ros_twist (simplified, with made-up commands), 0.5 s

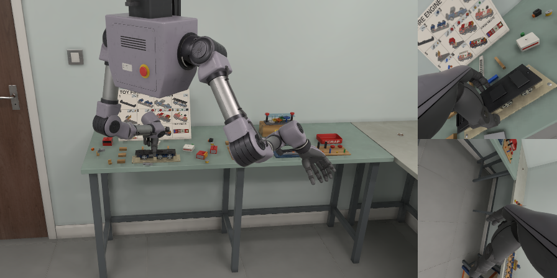R 321 -551 192, -23 -61 -76, 95 2 -30, 96, tips 15 -12 123, 26 105 124, 5 106 125, -16 106 122, -40 102 103. L 324 336 48, -6 -5 -100, -70 -71 8, 61, tips 15 -9 124, 24 -85 125, 5 -85 125, -11 -40 66, -27 -38 59. Base. Camera -1027 -1048 934, 73 56 -39, 61 -79 2

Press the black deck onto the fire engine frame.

right_twist: {linear: {x: 0.000, y: 0.000, z: 0.000}, angular: {x: 0.00, y: 0.00, z: 0.00}}
right_gripper: {position: 0.096}
right_thumb: {thumb_x: 0.000, thumb_y: 0.000, thumb_z: 0.000}
right_index: {index_x: 0.000, index_y: 0.000, index_z: 0.000}
right_middle: {middle_x: 0.000, middle_y: 0.000, middle_z: 0.000}
right_ring: {ring_x: 0.000, ring_y: 0.000, ring_z: 0.000}
right_little: {little_x: 0.000, little_y: 0.000, little_z: 0.000}
left_twist: {linear: {x: 0.004, y: -0.002, z: 0.027}, angular: {x: 0.00, y: 0.00, z: -0.02}}
left_gripper: {position: 0.064}
left_thumb: {thumb_x: 0.000, thumb_y: 0.000, thumb_z: 0.000}
left_index: {index_x: 0.000, index_y: 0.000, index_z: 0.000}
left_middle: {middle_x: 0.000, middle_y: 0.000, middle_z: 0.000}
left_ring: {ring_x: 0.000, ring_y: 0.000, ring_z: 0.000}
left_little: {little_x: 0.000, little_y: 0.000, little_z: 0.000}
cmd_vel: {linear: {x: 0.000, y: 0.000}, angular: {z: 0.000}}
